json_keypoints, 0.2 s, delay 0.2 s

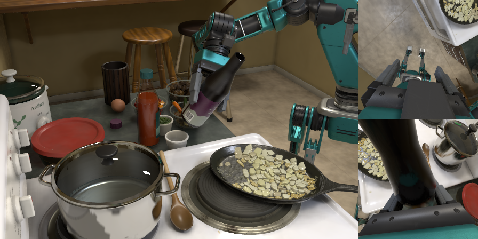R 527 -343 139, 65 10 -75, 56 -73 39, 69. L 347 -7 262, 0 0 -100, 0 -100 0, 94. Camera 1327 -65 544, -81 -36 -47, -41 91 0
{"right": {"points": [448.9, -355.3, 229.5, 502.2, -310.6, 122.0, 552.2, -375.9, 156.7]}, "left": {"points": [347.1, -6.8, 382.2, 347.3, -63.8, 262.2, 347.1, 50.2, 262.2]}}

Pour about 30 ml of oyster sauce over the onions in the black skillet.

{"right": {"points": [490.9, -318.9, 225.2, 537.2, -305.9, 108.3, 587.7, -350.5, 150.3]}, "left": {"points": [346.9, -6.2, 382.2, 347.0, -63.3, 262.2, 346.8, 50.7, 262.1]}}
